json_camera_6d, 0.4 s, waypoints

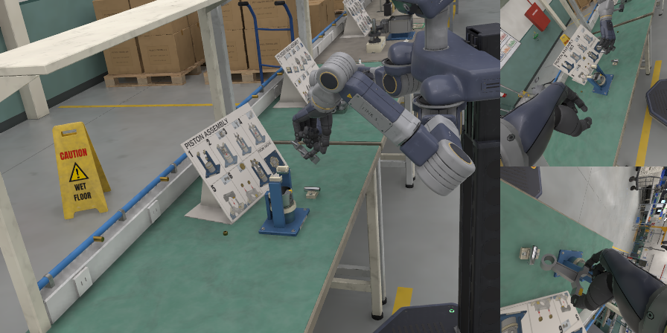R 168 -56 1836, -60 76 26, 43 58 -70, 39, tips 15 9 124, 15 82 125, 6 45 63, -10 43 56, -22 42 51. L 169 -49 1390, 13 91 39, 47 29 -83, 5, tips 15 -32 124, 15 -61 126, 6 -44 75, -10 -40 66, -21 -39 60. Base. Camera 874, -13 -91 -39
{"right": {"position": [0.168, -0.056, 1.836], "rotation": [0.676, 0.308, 0.670, 0.427, 0.578, -0.696], "gripper": 0.039, "thumb": [0.015, 0.009, 0.124], "index": [0.015, 0.082, 0.125], "middle": [0.006, 0.045, 0.063], "ring": [-0.010, 0.043, 0.056], "little": [-0.022, 0.042, 0.051]}, "left": {"position": [0.169, -0.049, 1.390], "rotation": [0.872, -0.290, 0.394, 0.473, 0.292, -0.832], "gripper": 0.005, "thumb": [0.015, -0.032, 0.124], "index": [0.015, -0.061, 0.126], "middle": [0.006, -0.044, 0.075], "ring": [-0.010, -0.040, 0.066], "little": [-0.021, -0.039, 0.060]}, "base": [0.000, 0.000, 0.000]}

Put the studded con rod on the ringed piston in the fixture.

{"right": {"position": [0.130, -0.096, 1.757], "rotation": [0.503, 0.671, 0.545, 0.047, 0.608, -0.792], "gripper": 0.024, "thumb": [0.016, 0.034, 0.121], "index": [0.017, 0.058, 0.121], "middle": [0.006, 0.045, 0.063], "ring": [-0.010, 0.042, 0.056], "little": [-0.022, 0.042, 0.051]}, "left": {"position": [0.169, -0.048, 1.390], "rotation": [0.872, -0.289, 0.394, 0.473, 0.292, -0.831], "gripper": 0.005, "thumb": [0.015, -0.032, 0.124], "index": [0.015, -0.061, 0.126], "middle": [0.006, -0.043, 0.075], "ring": [-0.010, -0.040, 0.066], "little": [-0.021, -0.039, 0.060]}, "base": [0.000, 0.000, 0.000]}
